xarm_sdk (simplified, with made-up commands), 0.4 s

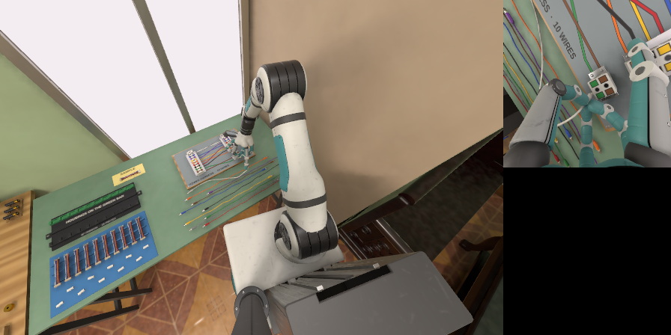R 559 59 47, -22 29 -93, 28 -90 -34, 3, tips 0 -10 132, 92 -30 144, 6 6 131, -7 8 133, -92 -30 144. Base. Camera 8 167 832, 50 -16 -85, -29 -96 0
arm.set_servo_cartesian([559.2, 59.4, 46.6, -160.0, 6.5, 19.9])
arm.set_gripper_position(16)
arm.move_thumb(0.0, -9.6, 132.3)
arm.move_index(91.7, -29.7, 144.0)
arm.move_middle(6.0, 6.2, 131.0)
arm.move_ring(-6.7, 7.8, 132.8)
arm.move_little(-91.6, -29.7, 144.1)
base.move(0.0, 0.0, 0.0)

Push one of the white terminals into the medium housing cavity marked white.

arm.set_servo_cartesian([568.1, 59.8, 48.7, -160.3, 6.5, 19.8])
arm.set_gripper_position(0)
arm.move_thumb(0.0, -6.8, 129.9)
arm.move_index(94.9, -30.4, 142.4)
arm.move_middle(4.1, 6.6, 130.5)
arm.move_ring(-3.7, 4.7, 130.8)
arm.move_little(-94.9, -30.5, 142.5)
base.move(-0.2, 0.1, 0.0)
